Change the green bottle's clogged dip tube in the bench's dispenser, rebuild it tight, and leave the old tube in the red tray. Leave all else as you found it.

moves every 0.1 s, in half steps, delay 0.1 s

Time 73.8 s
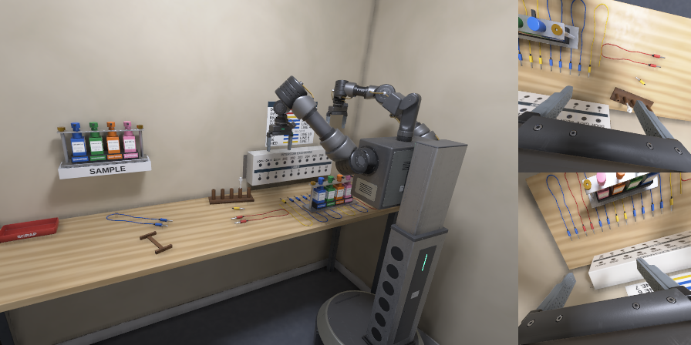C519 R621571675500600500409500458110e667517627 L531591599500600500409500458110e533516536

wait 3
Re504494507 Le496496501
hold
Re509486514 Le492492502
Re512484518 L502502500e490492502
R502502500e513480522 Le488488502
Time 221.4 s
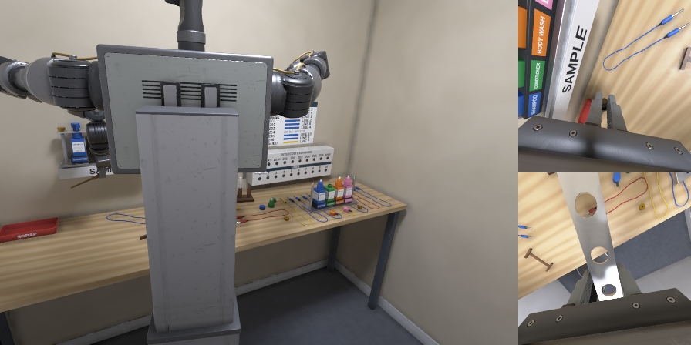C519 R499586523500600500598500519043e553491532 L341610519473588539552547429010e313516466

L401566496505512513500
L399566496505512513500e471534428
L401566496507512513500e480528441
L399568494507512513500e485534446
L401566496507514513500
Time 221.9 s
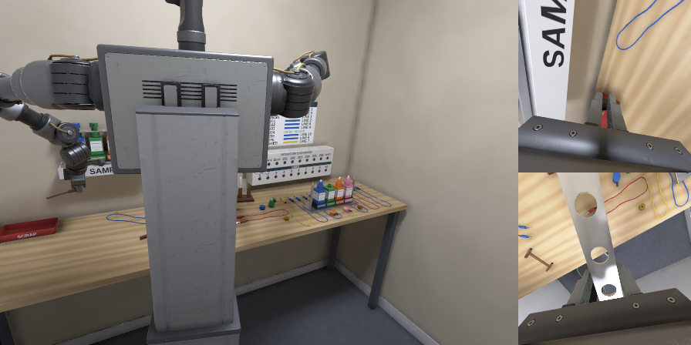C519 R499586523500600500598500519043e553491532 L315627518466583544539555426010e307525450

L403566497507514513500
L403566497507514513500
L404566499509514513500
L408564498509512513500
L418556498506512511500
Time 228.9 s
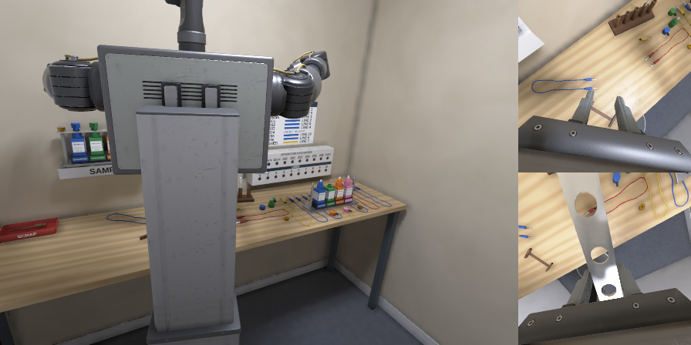C519 R499586524500600500598500519043e553491532 L411597524517591538591500459038e340516497

hold
hold
hold
hold
hold
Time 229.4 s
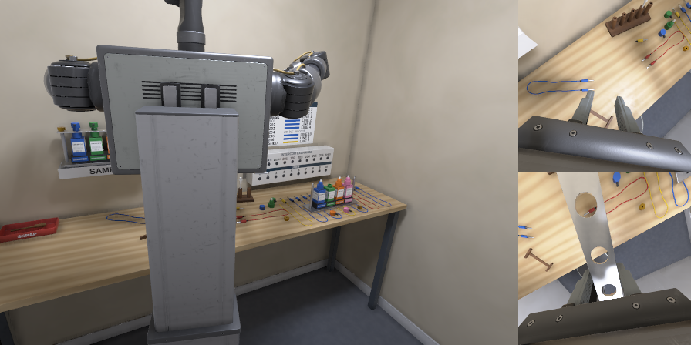C519 R499586523500600500598500519043e553491532 L411597524517591539591500459038e341516497

B500500503
B500500509
B500500516
B500500523
R496494499 L496496499 B500500529
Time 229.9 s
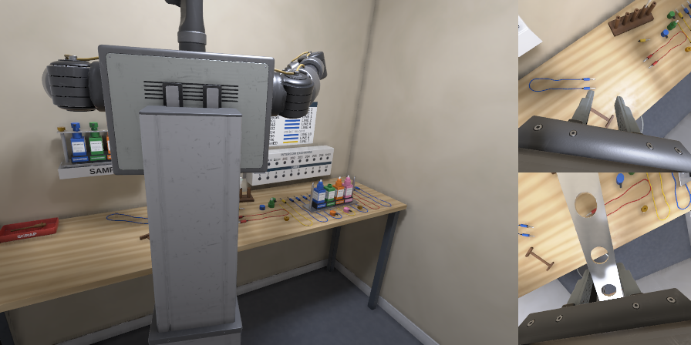C519 R495586525500600500597500523043e548491535 L407597522515591539593500463038e338516492

B500500535
B500500541
B500500546
B500500552
R498498498 L498500498 B500500557
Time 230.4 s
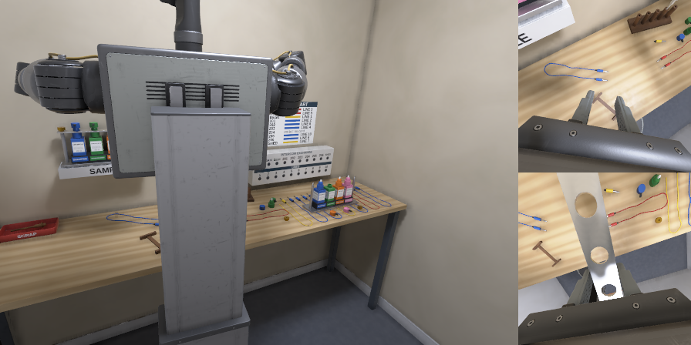C519 R477585529500600500592500538043e528491547 L390597512509591541598500478038e327515471

B500500561
B500500565
L499498496 B500500570
R500498500 B500500573
B500500576
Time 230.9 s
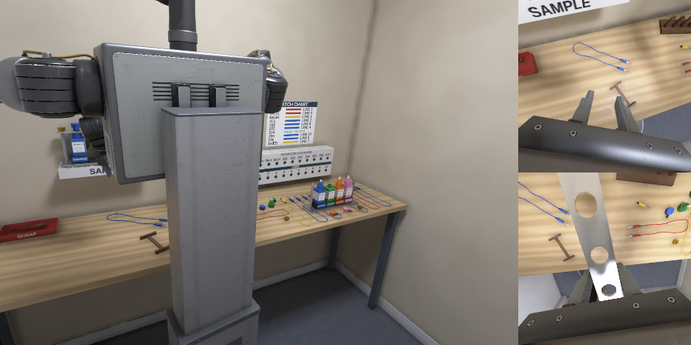C519 R448585528500600500580500560043e493491559 L368597490498591542600500503038e317515435

B500500579
R500498498 B500500583
B500500584
L500500498 B500500585
B500500585
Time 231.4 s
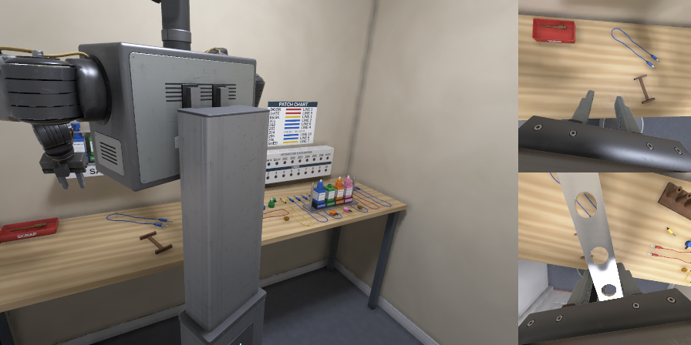C519 R414585518500600500558500582043e447491561 L350597458486591540594500533038e318515389

L502500500500498500500 B500500586
B500500587
B500500585
B500500583
B500500583
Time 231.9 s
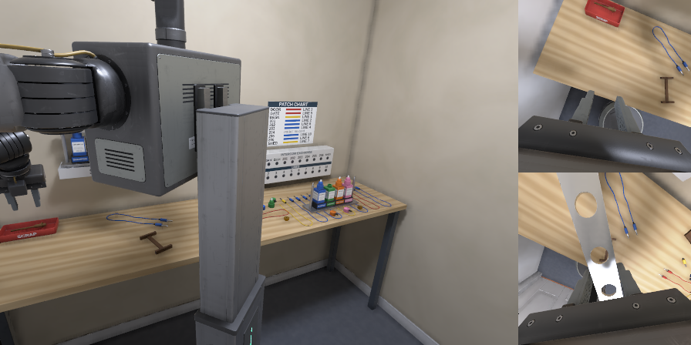C519 R384585497500600500529500596043e402491549 L342597420474591533579500562038e333515345

B500500582
B500500578
B500500574
B500500571
B500500567
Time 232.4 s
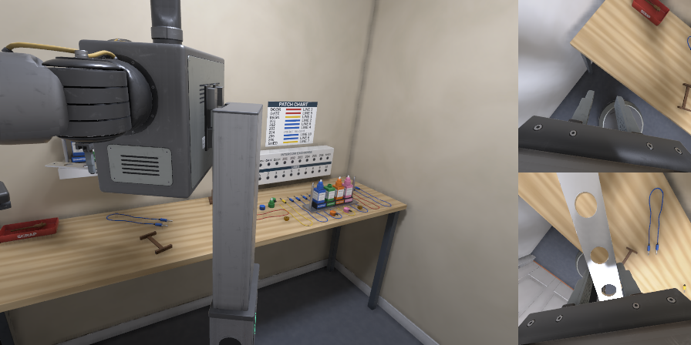C519 R363585471500600500500500600043e366491526 L346597385465591524558500582038e358515311

B500500563
B500500559
B500500553
B500500548
B500500542
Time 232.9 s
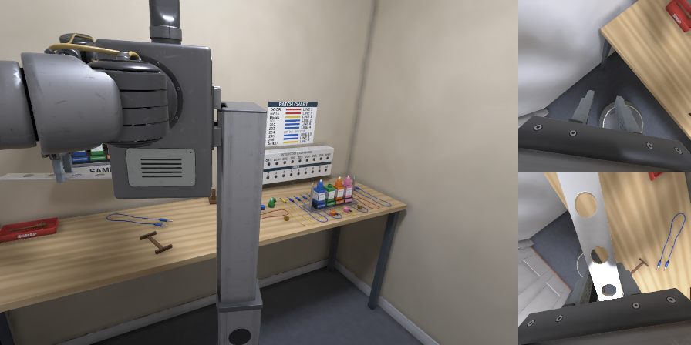C519 R354585449500600500479500598043e345491503 L355597361461591516539500592038e383515291

R501498504 B500500536
B500500530
L498498502500502500500 B500500524
B500500518
R500504502 L498504502 B500500512
